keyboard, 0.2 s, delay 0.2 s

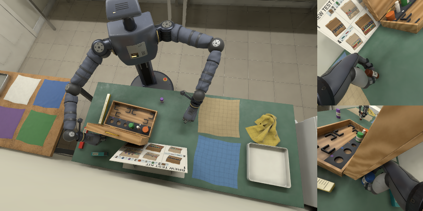R -523 1119 202, 6 98 20, 96 0 -28, 25, tips 15 26 124, 24 66 126, 6 66 125, -10 40 60, -21 40 55. L 89 1117 322, 0 100 0, 50 0 86, 17, tips 15 -28 124, 24 -59 125, 7 -61 125, -10 -40 61, -21 -40 55. Base. Camera 1960, -9 93 35, 100 10 0

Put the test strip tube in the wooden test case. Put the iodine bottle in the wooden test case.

R> r2 x15 thumb 0 0 -1 little 0 1 -1 L> x15 thumb 0 -1 0 middle 0 1 0 little 0 -1 -1
